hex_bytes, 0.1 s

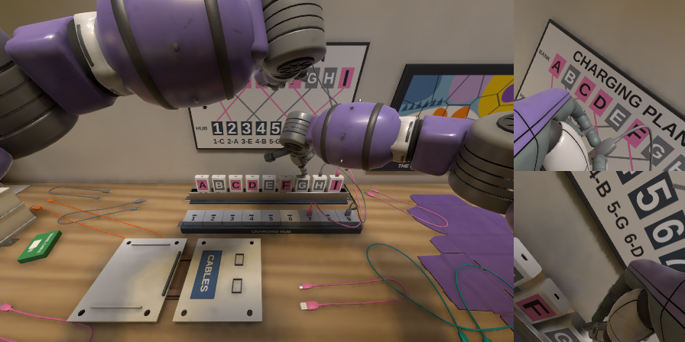R 151 320 500, 41 91 8, -3 -7 100, 0, tips 14 43 123, 17 58 125, 6 45 63, -10 43 56. L 81 48 452, 61 42 67, 74 0 -67, 4, tips 17 -33 107, 18 -59 107, 6 -45 63, -10 -43 56. Base. Head 0 33. Camera 443, 0 54 84, 100 0 0

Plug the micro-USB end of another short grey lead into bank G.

8127F781F7DC7F5875FFF800800800800800800800800800800800800800800800800800800FFF80E7F67F5800800800800800800800800800800800800800800
